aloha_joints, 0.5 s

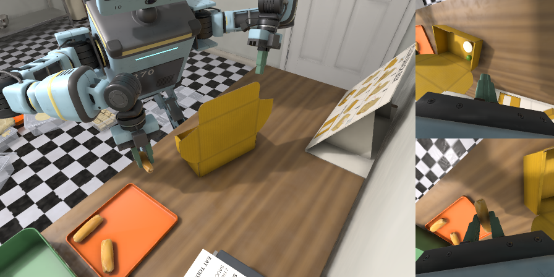R joints 139 43 -95 100 -86 89 -121, 558 -221 108, 14 -1 -99, 4 100 -1, 22. L joints 128 63 -64 118 102 -88 64, 481 237 200, 28 -35 -89, -3 93 -37, 0. Torso joints 294. Base. Camera 1070 -312 642, -63 36 -69, 53 85 -4
[2.229, 1.091, -1.124, 2.068, 1.787, -1.531, 1.121, 0.00, 2.425, 0.757, -1.664, 1.752, -1.496, 1.554, -2.114, 0.20, 0.294, 0.000, 0.000, 0.000]

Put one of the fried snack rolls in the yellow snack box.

[2.222, 1.093, -1.127, 2.071, 1.783, -1.524, 1.120, 0.00, 2.416, 0.466, -1.629, 1.675, -1.475, 1.554, -1.967, 0.18, 0.297, 0.000, 0.000, 0.000]
